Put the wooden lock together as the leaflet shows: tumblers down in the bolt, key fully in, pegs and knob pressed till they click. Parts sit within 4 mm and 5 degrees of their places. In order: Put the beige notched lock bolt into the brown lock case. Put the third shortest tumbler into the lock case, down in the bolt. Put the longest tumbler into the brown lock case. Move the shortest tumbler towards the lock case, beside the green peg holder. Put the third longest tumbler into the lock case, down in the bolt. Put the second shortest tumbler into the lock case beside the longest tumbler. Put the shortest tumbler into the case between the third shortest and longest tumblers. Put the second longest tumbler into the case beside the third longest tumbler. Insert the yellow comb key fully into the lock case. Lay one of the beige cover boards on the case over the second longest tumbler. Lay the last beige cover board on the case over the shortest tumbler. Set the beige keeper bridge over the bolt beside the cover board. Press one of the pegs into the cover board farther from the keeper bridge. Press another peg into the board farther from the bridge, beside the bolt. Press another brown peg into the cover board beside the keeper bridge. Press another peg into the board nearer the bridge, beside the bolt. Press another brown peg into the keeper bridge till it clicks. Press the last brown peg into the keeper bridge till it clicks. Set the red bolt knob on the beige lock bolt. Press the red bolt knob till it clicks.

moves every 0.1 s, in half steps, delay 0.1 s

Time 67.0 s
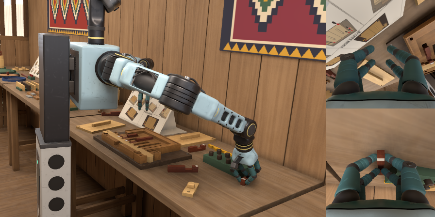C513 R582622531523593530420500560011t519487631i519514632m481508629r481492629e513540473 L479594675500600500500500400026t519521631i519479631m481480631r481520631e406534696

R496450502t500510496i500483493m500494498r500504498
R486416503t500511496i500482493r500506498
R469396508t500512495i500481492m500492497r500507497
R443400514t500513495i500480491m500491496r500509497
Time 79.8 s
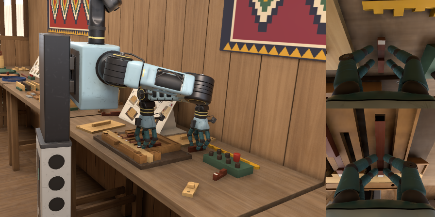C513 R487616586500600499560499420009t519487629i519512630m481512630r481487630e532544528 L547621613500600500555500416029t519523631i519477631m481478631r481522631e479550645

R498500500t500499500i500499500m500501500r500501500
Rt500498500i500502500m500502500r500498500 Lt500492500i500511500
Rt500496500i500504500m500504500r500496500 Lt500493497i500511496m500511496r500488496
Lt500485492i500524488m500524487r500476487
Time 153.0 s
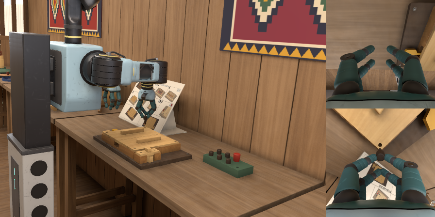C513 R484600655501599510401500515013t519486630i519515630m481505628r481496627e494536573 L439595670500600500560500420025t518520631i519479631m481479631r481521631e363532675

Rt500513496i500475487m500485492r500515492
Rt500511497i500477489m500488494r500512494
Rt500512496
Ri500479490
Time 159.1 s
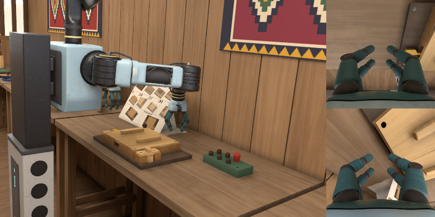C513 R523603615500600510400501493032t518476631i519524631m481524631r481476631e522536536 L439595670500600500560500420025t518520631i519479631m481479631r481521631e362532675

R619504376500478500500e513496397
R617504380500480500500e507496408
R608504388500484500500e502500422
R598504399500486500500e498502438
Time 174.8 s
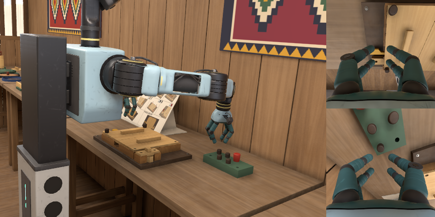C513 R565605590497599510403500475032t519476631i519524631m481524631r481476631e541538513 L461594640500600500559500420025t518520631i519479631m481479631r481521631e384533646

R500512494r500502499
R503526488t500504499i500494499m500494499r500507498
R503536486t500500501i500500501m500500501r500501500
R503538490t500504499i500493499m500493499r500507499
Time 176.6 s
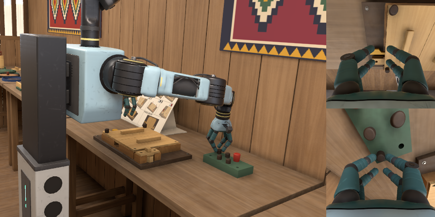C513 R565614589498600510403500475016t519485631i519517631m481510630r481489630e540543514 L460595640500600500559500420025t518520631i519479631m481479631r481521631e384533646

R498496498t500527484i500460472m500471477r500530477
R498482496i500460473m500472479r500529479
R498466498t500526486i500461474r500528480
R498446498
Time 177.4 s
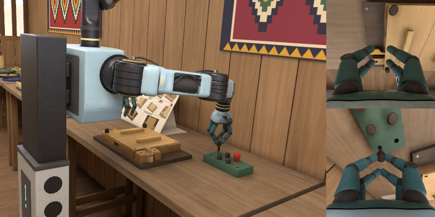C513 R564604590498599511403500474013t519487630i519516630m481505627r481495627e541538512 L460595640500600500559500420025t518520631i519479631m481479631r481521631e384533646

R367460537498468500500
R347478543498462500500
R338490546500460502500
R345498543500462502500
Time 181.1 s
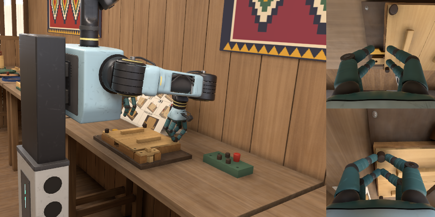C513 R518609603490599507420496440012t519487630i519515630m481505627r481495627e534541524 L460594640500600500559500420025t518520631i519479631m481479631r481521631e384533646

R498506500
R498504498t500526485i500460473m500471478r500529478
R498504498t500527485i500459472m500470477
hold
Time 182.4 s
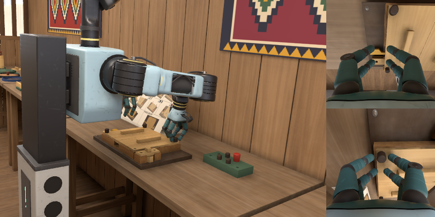C513 R518610603489599508420496440031t519477630i519525631m481516629r481484629e535542524 L460595640500600500559500420025t518520631i519479631m481479631r481521631e384533646

R500480498r500494501
R502462496i500498500r500497501
R511458491500502500500
R526462480500504500500m500501500
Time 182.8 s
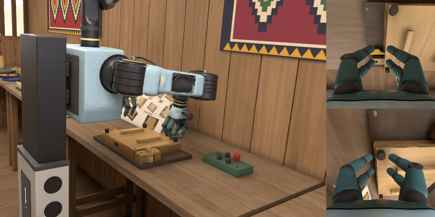C513 R518607603489599508420496440033t519476631i519525631m481523631r481477631e535540524 L460595640500600500559500420025t518520631i519479631m481479631r481521631e384533646

R553476462500510498500r500499500
R580488442500518498500
R606498425500528498500
R622504415500534496500
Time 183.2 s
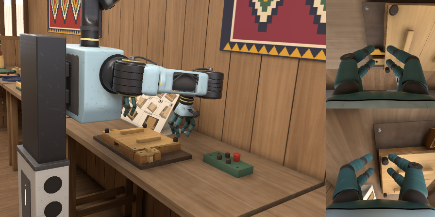C513 R527603597491599509416497445032t519476631i519524631m481523631r481476631e539538518 L460595640500600500559500420025t518520631i519479631m481479631r481521631e384533646

R629506409500538496500e531492410
R631508407498538496500e524490418
R623508413498536496500
R608508422498530496500
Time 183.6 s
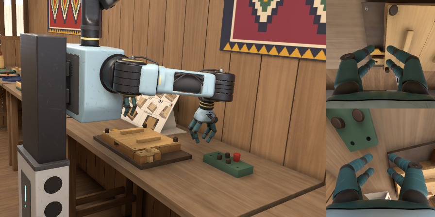C513 R548604582494599510407499464032t519476631i519524631m481524631r481476631e544537503 L460595640500600500559500420025t518520631i519479631m481479631r481521631e384532646

R583506440498520496500
R557504458500512498500
R532502476
hold
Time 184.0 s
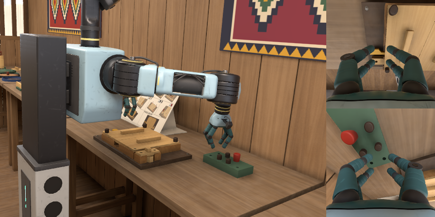C513 R561605573497599511403500475032t519476631i519524631m481524631r481476631e546537494 L460594640500600500559500420025t518520631i519479631m481479631r481521631e384533646

hold
hold
hold
R500512496t500502499i500496499m500497499r500503499
R500526496t500506499i500490498m500491498r500510498
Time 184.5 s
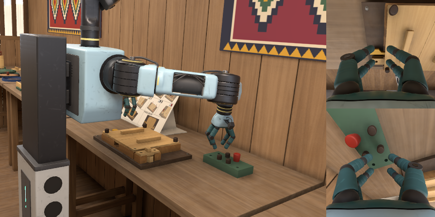C513 R563605573497599511403500476032t519476631i519524631m481524631r481476631e546537493 L460595640500600500559500420025t518520631i519479631m481479631r481521631e384533646

R500538496498500500500t500502499i500496499m500497499r500504499
R500540498t500506499i500490498m500491498r500510498
R498536498t500498501i500505501m500504501r500496501
R498528498
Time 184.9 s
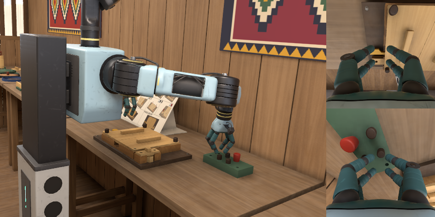C513 R563611572497599510403500476019t519481630i519516630m481517629r481483629e546539494 L460595640500600500559500420025t518520631i519479631m481479631r481521631e384533646

R498518498m500506502
hold
hold
hold
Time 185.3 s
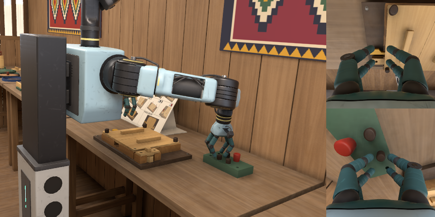C513 R563614572497599510403500476028t519478631i519522631m481522631r481478631e545541495 L460595640500600500559500420025t518520631i519479631m481479631r481521631e384533646

hold
R498500498t500506500i500495500m500494500r500505500
R496500500t500511500i500489500m500489500r500511500
Rt500504499i500496499m500496499r500504499
Rt500512495i500480493m500481492r500519493
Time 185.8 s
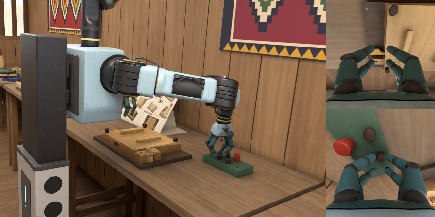C513 R563615572497599510403500476017t519484631i519518631m481516631r481484631e545541495 L460595640500600500559500420025t518520631i519479631m481479631r481521631e384533646

Rt500522488i500466480m500468480r500532481
Rt500529483i500458470m500461471r500539472
Rm500470477r500530477
R500496498t500528484
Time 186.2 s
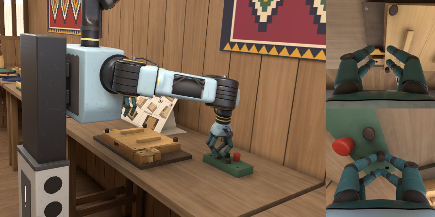C513 R563615572497599510403500476013t519486629i519515630m481505626r481495626e545541495 L460595640500600500559500420025t518520631i519479631m481479631r481521631e384533646

R500484498i500459470
R498468498
R496448498500498498500
R488434497500496500500
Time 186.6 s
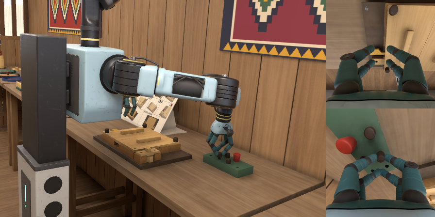C513 R563612572497599510403500476012t519487629i519515630m481504626r481495626e546540495 L460595640500600500559500420025t518520631i519479631m481479631r481521631e384533646

R464430497500488500500
R432434495500478500500
R392448494500464500500
R362460492500452500500
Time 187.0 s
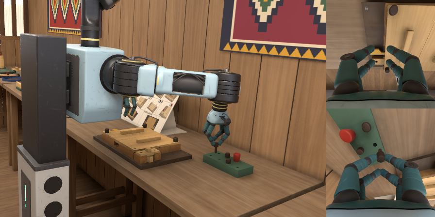C513 R556601572497599510405501468012t519487629i519515630m481504626r481495626e546535492 L460595640500600500559500420025t518520631i519479631m481479631r481521631e384533646

R344476493500442502500
R336486492498436502500e501488516
R334494492498430502500
R334498490498428502500
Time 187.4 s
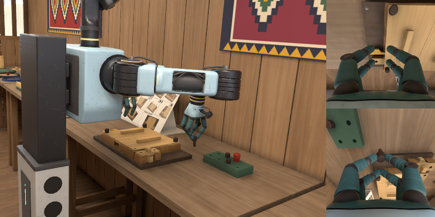C513 R531597572495599509420501440012t519487629i519515630m481504626r481495626e546533491 L460595640500600500559500420025t518520631i519479631m481479631r481521631e384533646

R332500490498428502500
R332502490500428502500
R332502490500432502500
R334502492500436502500
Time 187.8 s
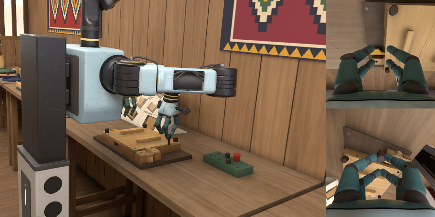C513 R504597571492600505450501413012t519487629i519515630m481504626r481495626e545533499 L460595640500600500559500420025t518520631i519479631m481479631r481521631e384533646

R342504491500444502500
R356506492500454502500
R386510492500466502500
R418512492500478502500
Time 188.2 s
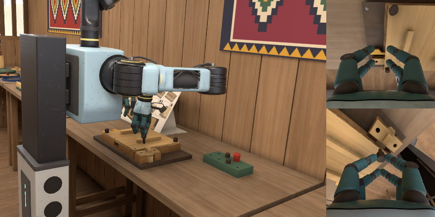C513 R480598570491600502478500402012t519487629i519515630m481504626r481495626e540534514 L460595640500600500559500420025t518520631i519479631m481479631r481521631e384533646

R452514495
R476514494
R490510497500498502500
R496504498
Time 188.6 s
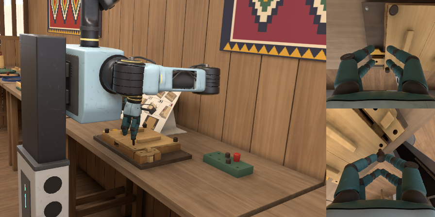C513 R472600569491600501485500401012t519487629i519515630m481504626r481495626e537535522 L460595640500600500559500420025t518520631i519479631m481479631r481521631e384533646

Rt499527485i500459469
hold
hold
R510502497498500506500
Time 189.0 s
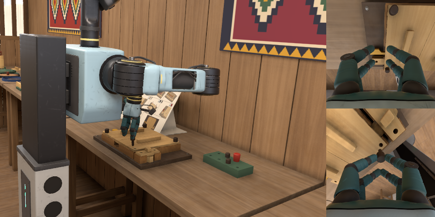C513 R471600569490599501485500401012t518487629i519515630m481504626r481495626e537536522 L460595640500600500559500420025t518520631i519479631m481479631r481521631e384533646

R518506495493500512500
R518510495
R510514497
R502516496
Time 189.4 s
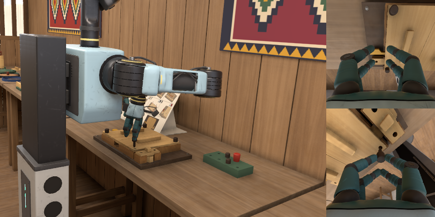C513 R474602569485599498485496401012t518487629i519515630m481504626r481495626e538537519 L460595640500600500559500420025t518520631i519479631m481479631r481521631e384533646

R500518498
hold
R500508498
hold
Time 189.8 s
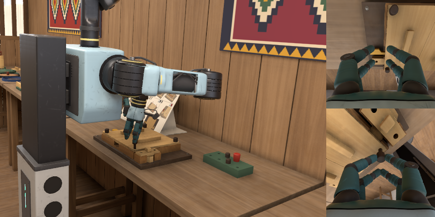C513 R474604569485599498486496401012t518487629i519515630m481504626r481495626e538539519 L460595640500600500559500420025t518520631i519479631m481479631r481521631e384533646

hold
hold
R500508498
R500518498
R500524498
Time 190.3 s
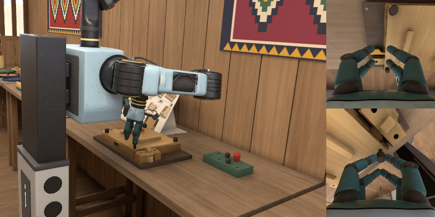C513 R474605569485599498486496401012t518487629i519515630m481504626r481495626e538539519 L460595640500600500559500420025t518520631i519479631m481479631r481521631e384533646

R500524498t501526486i500459469
R500524498
R498526496
R498528496e498506502
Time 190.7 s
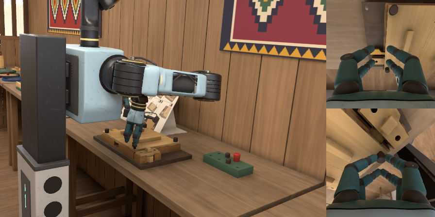C513 R474607569485599498485496401012t518487629i519514630m481504626r481495626e538540519 L460594640500600500559500420025t518520631i519479631m481479631r481521631e384533646

R498528498t500527484i500460471
R498522498
hold
R496512498
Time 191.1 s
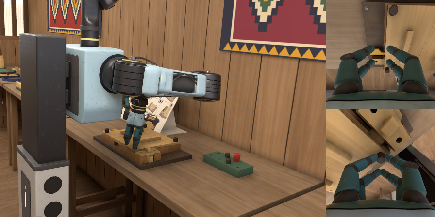C513 R474610569486599498485496401011t519487628i519515630m481504626r481495626e537540520 L460595640500600500559500420025t518520631i519479631m481479631r481521631e384533646

R496504498
R496502496
hold
hold
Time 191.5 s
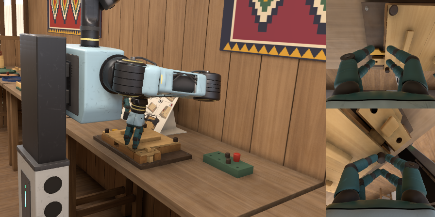C513 R474610569486599498486496401012t519488628i519515630m481504626r481495626e537540520 L460595640500600500559500420025t518520631i519479631m481479631r481521631e384533646

hold
Rt500514494i500476489m500484491r500516491
R496504498t499500500i500501500m500499500r500499500
Rt500498500i500502500m500502500r500498500
Rt500496500i500504500m500504500r500496500
R498504496t500493501i500506500m500510501r500491501
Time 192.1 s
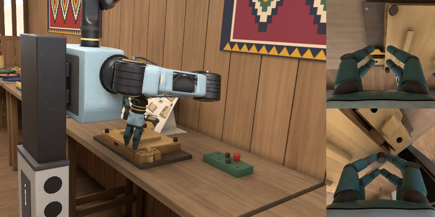C513 R474610569485599498486496401017t519485629i519518630m481506627r481492627e537540520 L460595640500600500559500420025t518520631i519479631m481479631r481521631e384533646

Rt500490502i500507500m500513503r500488503
Rt500493502i500504501m500513504r500488504
R500496498t500494502m500510503r500491503
R500480498t500495502r500494502
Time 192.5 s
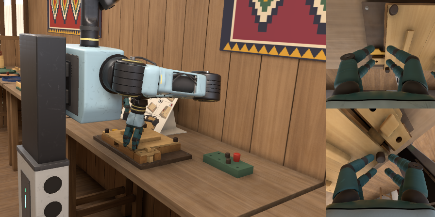C513 R474610569485599498486496401029t519479630i519524631m481519630r481481630e537541519 L460594640500600500559500420025t518520631i519479631m481479631r481521631e384533646

R504460500t500495502
R524456500500506500500t500499501m500502501
R550464502500514500500t500501500
R588478506500528500500t500502499r500499500
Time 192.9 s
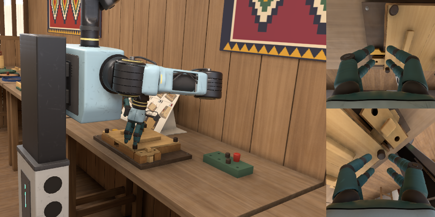C513 R476605569485599498484496401034t519474632i519524631m481523631r481477631e538538518 L460595640500600500559500420025t518520631i519479631m481479631r481521631e384533646

R622490511500544498500
R645498512500560498500
R657502513500570498500
R659502514500578496500
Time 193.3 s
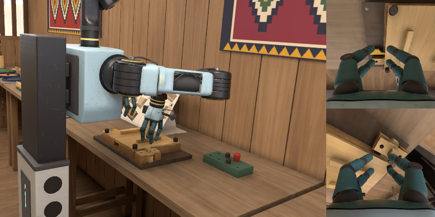C513 R495603571485599502459496409032t519476631i519524631m481524631r481476631e543537508 L460595640500600500559500420025t518520631i519479631m481479631r481521631e384533646

R659504514500582496500
R657504513500586494500
R657504513500588494500
R657504513500588494500
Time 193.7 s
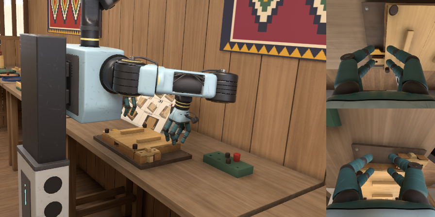C513 R522604574489599508423496437032t519476631i519524631m481524631r481476631e545537497 L460595640500600500559500420025t518520631i519479631m481479631r481521631e384533646

R657506513500586496500e500498494
R659506514498582496500e499494512
R659506516498578496500e496498526
R655504515498568494500
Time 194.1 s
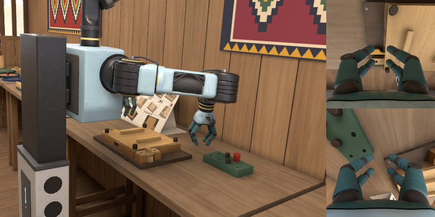C513 R548605577495599511402497479032t519476631i519524631m481524631r481476631e546536495 L460595640500600500559500420025t518520631i519479631m481479631r481521631e384532646

R641502514498558494500
R612502510500542496500
R578502508500528496500
R544500503
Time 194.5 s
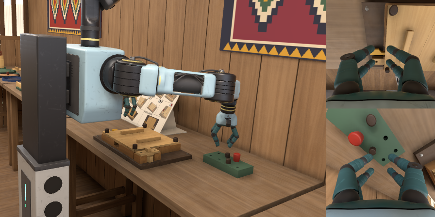C513 R570605579499599510401498510032t519476631i519524631m481524631r481476631e545537501 L460595640500600500559500420025t518520631i519479631m481479631r481521631e384533646

hold
hold
hold
hold
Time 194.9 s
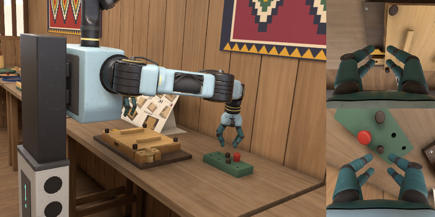C513 R574605580501599510401500514032t519476631i519524631m481524631r481476631e544537504 L460595640500600500559500420025t518520631i519479631m481479631r481521631e384533646

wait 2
R498514500t500502500i500496499m500496499r500504499
R498528500t500506499i500491498m500490498r500509498
R498538498t500502499i500496499m500496499r500503499
R498538498t500499500i500502500m500502500r500498500
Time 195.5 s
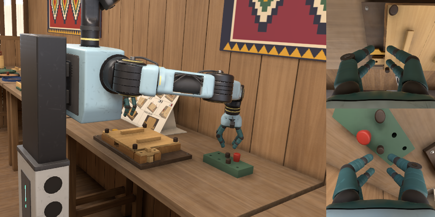C513 R574607580501599510401500514027t519478631i519521631m481521631r481479631e544538504 L460595640500600500559500420025t518520631i519479631m481479631r481521631e384533646

R498536498t500498501i500504501r500496501
R500528498
R498518498
hold
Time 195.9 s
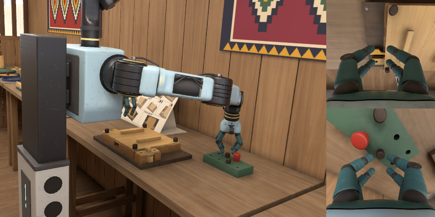C513 R574613580501599510401500514028t519478631i519522631m481522631r481478631e543541506 L460595640500600500559500420025t518520631i519479631m481479631r481521631e384533646

hold
hold
hold
R500500496t500511500i500489500m500489500r500511500
hold
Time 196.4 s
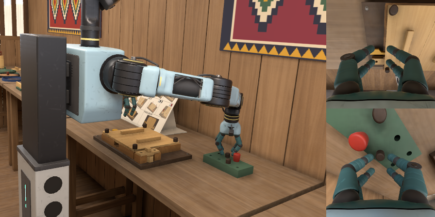C513 R574615580501599510401500514028t519478631i519522631m481522631r481478631e543542506 L460595640500600500559500420025t518520631i519479631m481479631r481521631e384533646

Rt500503500i500497500m500497500r500503500
Rt500509496i500485494m500488495r500513495
Rt500520489i500469482m500474485r500527484
Rt500527484i500461473m500465476r500536475
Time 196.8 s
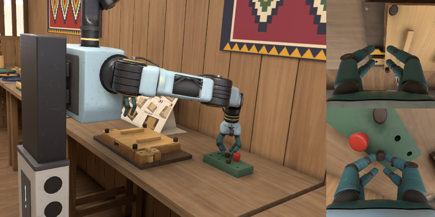C513 R574615580501599510401500514015t519485631i519516631m481511629r481489629e543542506 L460595640500600500559500420025t518520631i519479631m481479631r481521631e384533646

Ri500461473m500472480r500528479
Rt500528484i500458471m500471479r500529479
R498484496t500522489i500464478m500477486r500523485
R498466496t500517493i500471485m500485492r500515492
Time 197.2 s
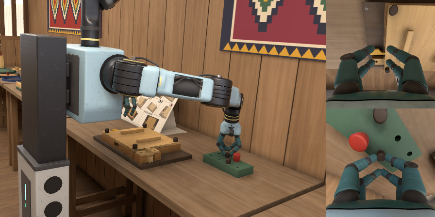C513 R574615580501599510401500514013t519487630i519515631m481505626r481496626e543542506 L460595640500600500559500420025t518520631i519479631m481479631r481521631e384533646

R494442498t500513495i500477489m500490495r500510495
R484428497500502500500
R452426493500508500500i500477490m500490495
R415434490500512500500t500516493i500473487m500486493r500514492
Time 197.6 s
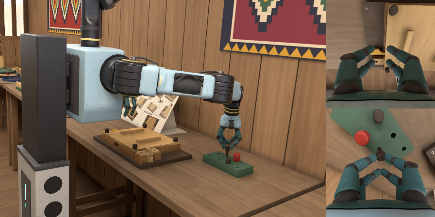C513 R573606580502599511401500515014t519486630i519516631m481506627r481495627e544538504 L460595640500600500559500420025t518520631i519479631m481479631r481521631e384533646

R373450487500518502500t500519491i500469483m500482489r500518489
R345464483500524502500t500521490i500466480m500479487r500521487
R327480481500528502500t500524488i500463477m500476484r500524484
R319490481500532502500t500526486i500460473m500473481r500527480e498486498
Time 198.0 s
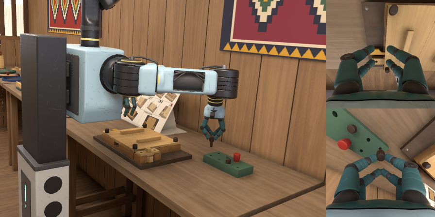C513 R553598578504599511403501526013t519486630i519515631m481505627r481495627e546533497 L460595640500600500559500420025t518520631i519479631m481479631r481521631e384533646

R315498481498532504500t500527485i500459471m500472479r500528479e499490516
R317500481498530504500i500460472m500473480e493492536
R323504481500526504500t500526486r500527480e490498549
R339506482500522502500e488502555
